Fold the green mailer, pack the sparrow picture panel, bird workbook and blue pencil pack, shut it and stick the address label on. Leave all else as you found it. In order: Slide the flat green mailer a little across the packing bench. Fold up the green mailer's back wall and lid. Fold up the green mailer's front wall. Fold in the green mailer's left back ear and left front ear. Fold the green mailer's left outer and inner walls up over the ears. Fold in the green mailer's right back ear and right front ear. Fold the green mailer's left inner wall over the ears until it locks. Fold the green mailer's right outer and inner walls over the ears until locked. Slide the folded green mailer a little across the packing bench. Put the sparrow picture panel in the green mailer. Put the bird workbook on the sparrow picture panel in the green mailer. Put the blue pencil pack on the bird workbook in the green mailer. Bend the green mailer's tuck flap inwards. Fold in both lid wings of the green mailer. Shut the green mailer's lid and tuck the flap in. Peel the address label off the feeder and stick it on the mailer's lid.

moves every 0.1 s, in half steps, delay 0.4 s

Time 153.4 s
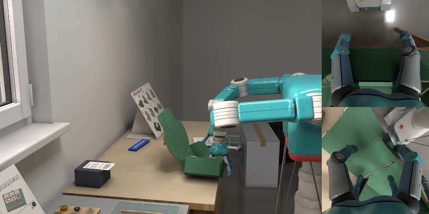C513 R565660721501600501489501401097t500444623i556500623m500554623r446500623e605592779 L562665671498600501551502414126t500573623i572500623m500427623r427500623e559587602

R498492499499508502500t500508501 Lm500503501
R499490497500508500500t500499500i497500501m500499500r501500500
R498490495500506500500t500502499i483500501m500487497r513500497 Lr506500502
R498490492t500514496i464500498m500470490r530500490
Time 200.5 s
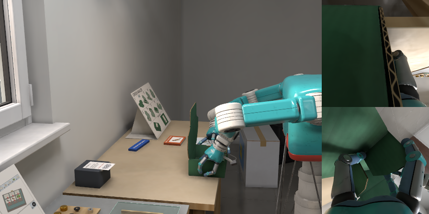C513 R561660711485571431483429431063t500464623i574500621m500540623r407500611e624610792 L544663657451587507547533418021t500516620i518500619m500482619r484500620e559587588

hold
Li501500501
Ri494500502r505500504
Ri493500502r507500505 Li502500501
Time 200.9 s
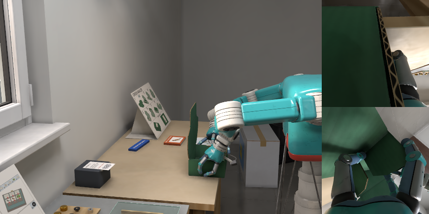C513 R561660711485571431483429431062t500464623i573500621m500540623r407500611e624610792 L544663657450587504547531417021t500516620i518500620m500482619r484500620e559586590

hold
Li503500501
Lt500501503i509500505m500497504r498500503
L498508495500502504500i508500504r499500503
L498508496501502507500t500499502m500499503r500500502
Lt500496501m500503501r503500501
L498510496t500495500m500505500r505500500
Lt500495500m500505500r505500500
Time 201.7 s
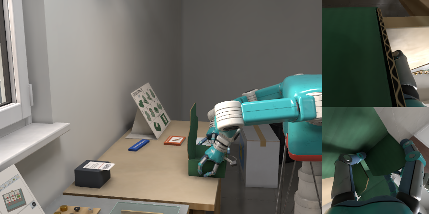C513 R561660711485571431483429431062t500464623i572500621m500540623r409500612e624610792 L544663656449586504546531417021t500516621i517500619m500482620r484500621e559585590

Lt500499500m500505500r506500500
L498512496t500498499i506500503m500501499r502500499
Lt500492496i497500500m500510495r510500494
Lt500486492i489500496m500518489r519500488
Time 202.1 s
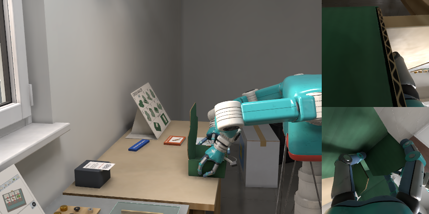C513 R561660711485571431483429431062t500464623i572500621m500540623r409500612e625610792 L544663657448585504545531417019t500514624i518500619m500482623r484500623e559586591

Lt500482489i483500493m500523486r524500484
L499510497502502504500i486500493m500520488
L499508497502502504500r521500486
hold
Lt500488493i491500495m500515491r516500490
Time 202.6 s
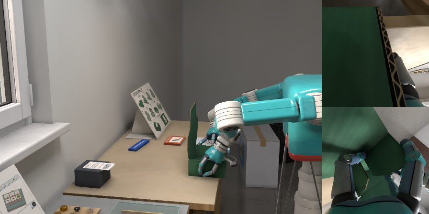C513 R561660711485571431483429431062t500464623i572500621m500540623r409500612e625610792 L544664657448585503546531417011t500511623i515500619m500486622r488500622e559586591

Lt500496498i497500499m500505498r506500497
Lt500501500i501500500m500499500r499500500
Lt500502500i502500500m500498500r498500500
Lt500503500i503500500m500497500r497500500
Lt500504500i504500501m500496500r496500500
Lt500510500i512500503m500491501r491500500
Lt500511500i516500505m500494501r490500500
Lt500511500i519500505r494500500
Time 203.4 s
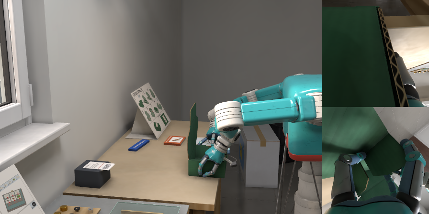C513 R561660711485571431483429431062t500464623i572500621m500540623r409500612e625610792 L544664657447585503546531417015t500513623i515500619m500485622r486500623e559586591

Lt500509501i522500506r498500501
L500510496i524500506
L500510496i526500506
L499510493502502501500i528500506
